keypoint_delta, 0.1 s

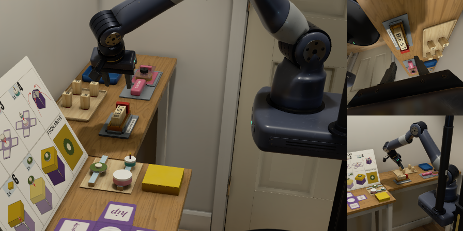R -121 617 1447, 8 85 52, -99 0 15, 50. Base. Camera 763, 2 44 90, 100 -5 0

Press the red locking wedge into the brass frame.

done
